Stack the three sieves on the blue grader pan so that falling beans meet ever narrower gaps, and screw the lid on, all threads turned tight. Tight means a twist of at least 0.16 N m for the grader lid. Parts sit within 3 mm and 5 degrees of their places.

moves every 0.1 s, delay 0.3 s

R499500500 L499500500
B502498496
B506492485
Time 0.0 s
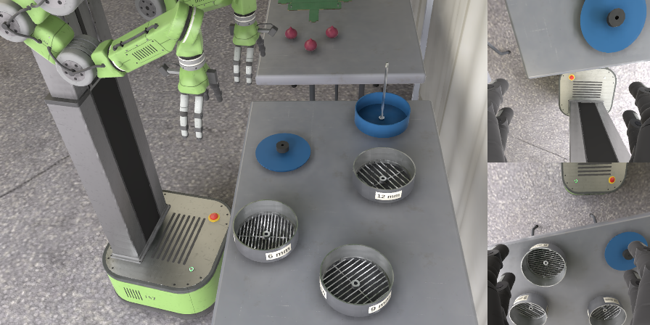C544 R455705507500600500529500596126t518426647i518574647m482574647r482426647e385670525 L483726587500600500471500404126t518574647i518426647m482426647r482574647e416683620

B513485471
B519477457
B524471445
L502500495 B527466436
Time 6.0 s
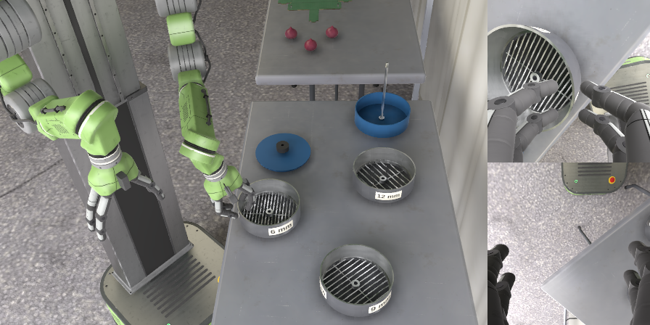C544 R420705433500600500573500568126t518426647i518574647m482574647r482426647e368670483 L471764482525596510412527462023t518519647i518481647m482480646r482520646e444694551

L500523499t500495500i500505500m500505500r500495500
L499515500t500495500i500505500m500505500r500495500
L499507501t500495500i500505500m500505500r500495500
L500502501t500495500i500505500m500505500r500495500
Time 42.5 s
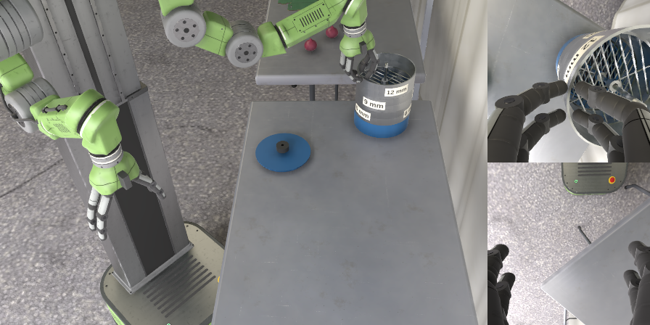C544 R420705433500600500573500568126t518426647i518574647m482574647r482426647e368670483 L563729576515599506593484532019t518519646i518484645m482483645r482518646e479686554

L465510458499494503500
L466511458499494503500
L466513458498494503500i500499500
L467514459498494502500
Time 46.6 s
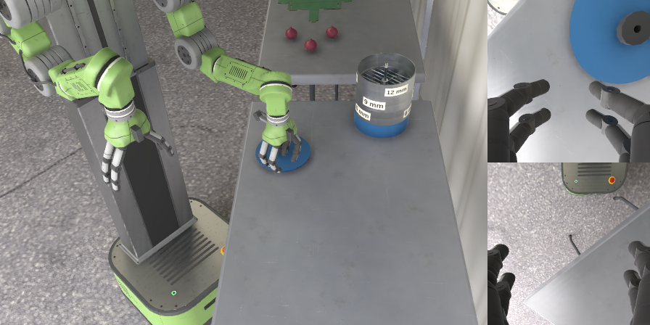C544 R422705473500600500573500568126t518426647i518574647m482574647r482426647e370670522 L502764530501600500573500568042t518529646i518471646m482471646r482529646e447701584

B477524500
B485515500
B493506500
hold
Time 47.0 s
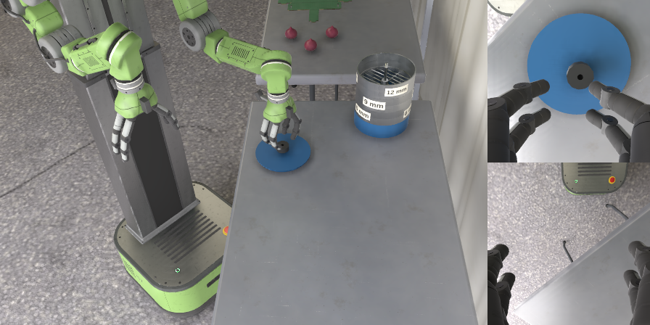C544 R423705493500600499573500568126t518426647i518574647m482574647r482426647e371670542 L503763550501600499573500568042t518529646i518471646m482471646r482529646e448701604

hold
hold
hold
hold
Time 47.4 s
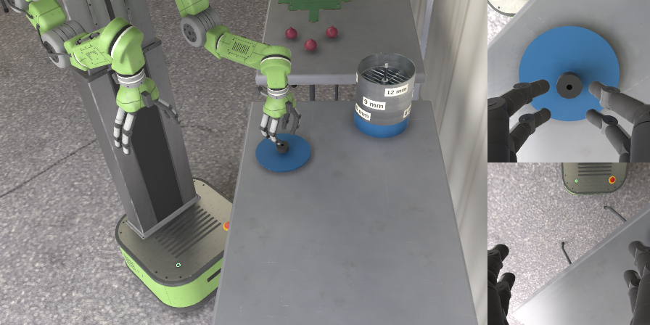C544 R422705494500600500573500568126t518426647i518574647m482574647r482426647e371670544 L502764552501600500573500568042t518529646i518471646m482471646r482529646e448701607

L501514506t500498500i500502500m500502500r500498500
L502528506t500496500i500505500m500504500r500496500
L501529503
L500522500t500496500i500504500m500504500r500496500
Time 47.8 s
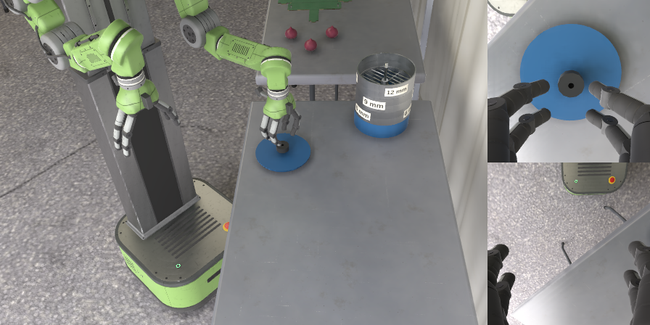C544 R422705495500600500573500568126t518426647i518574647m482574647r482426647e371670544 L503766552501600500573500568042t518529646i518471646m482471646r482528646e448701606

L499515500t500496500i500504500m500504500r500496500
L499507500t500496500i500504500m500504500r500496500
L499502501499500500500t500496500i500504500m500504500r500496500
Lt500496500i500504500m500504500r500496500
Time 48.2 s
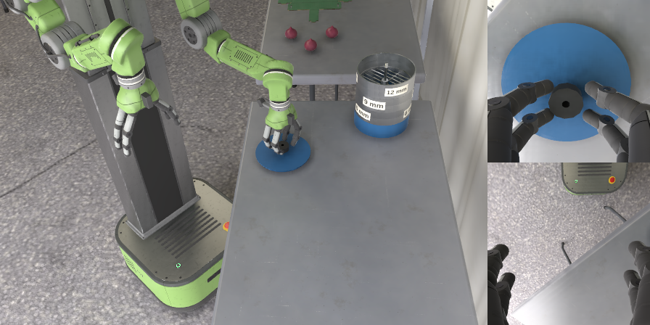C544 R422705494500600500573500568126t518426647i518574647m482574647r482426647e371670544 L503776553500600500573500568031t518524646i518476646m482476646r482524646e449702606

Lt500496500i500504500m500504500r500496500
Lt500496500i500504500m500499500r500496500
L500500500t500496500i500505500r500496500
Lt500501500i500501500m500501500r500500501
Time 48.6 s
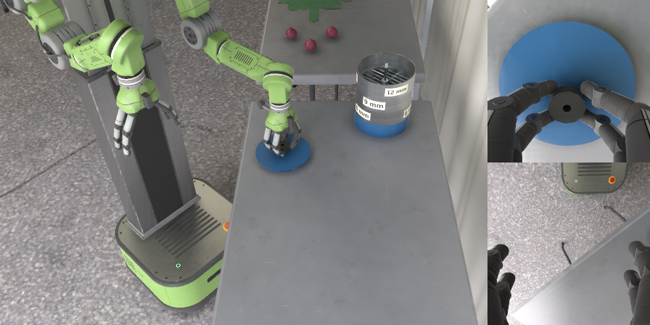C544 R422705494500600500573500568126t518426647i518574647m482574647r482426647e371670544 L503777553500600499573500568023t518519646i518480646m482479646r482520646e449702606

Lt500489495i500519492m500520493r500483493
Lt500477489i500534482m500535483r500467483
L499499501t500475487i500536479m500536480r500465479
L499496500i500532481m500532482r500467481
L500493500
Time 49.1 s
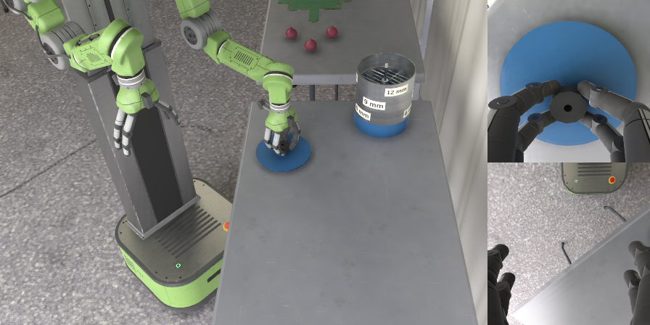C544 R422705494500600500573500568126t518426647i518574647m482574647r482426647e371670544 L503777553500600500573500568014t519515645i518485645m482484645r482515646e449702606

L500489500
L499484501
L499478501
L500472501t499476487i500534479m500534480r500466479
